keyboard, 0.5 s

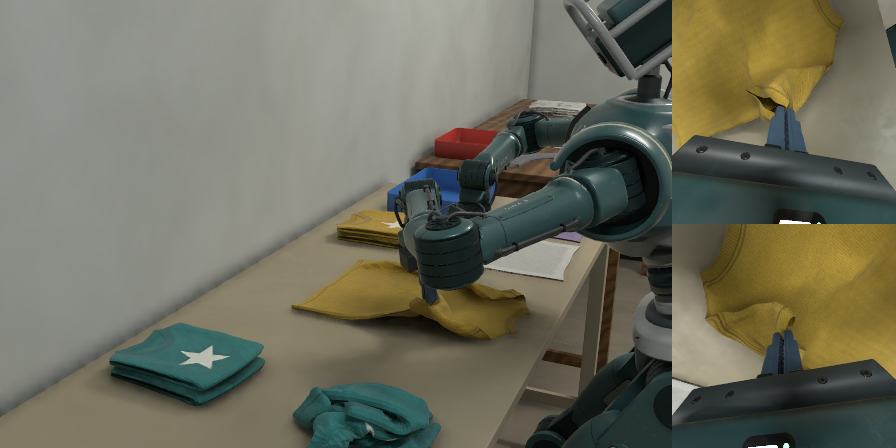R 275 622 1618, -4 99 -10, -95 -7 -30, 4. L 173 583 1423, 14 95 28, 46 18 -87, 2. Base. Camera 676, 0 30 95, 100 0 0

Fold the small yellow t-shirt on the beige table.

R> a14 r8 s29 k6 q7 j4 x1
